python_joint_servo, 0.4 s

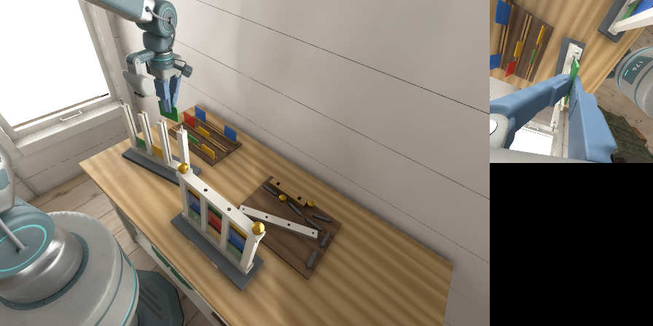R joints -10 14 105 0 62 -88, 501 80 1059, -2 0 -100, -99 -12 2, 3. Torso joints 144. Base. Camera 99 -431 1500, 60 32 -73, 56 -82 11
arm.servo_j([-0.167, 0.237, 1.840, 0.003, 1.086, -1.529])
arm.gripper.move(0.003)
torso.move(0.144)
base.move(0.000, 0.000, 0.000)

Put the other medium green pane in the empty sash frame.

arm.servo_j([-0.167, 0.253, 1.869, 0.003, 1.040, -1.529])
arm.gripper.move(0.000)
